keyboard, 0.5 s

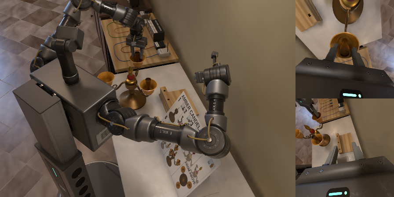R 239 840 948, -16 67 73, 98 0 21, 44. L -69 979 1292, 0 100 -1, -93 1 36, 44. Base. Camera 1215, -1 72 69, 100 1 0

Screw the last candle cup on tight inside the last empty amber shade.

L> a1 r48
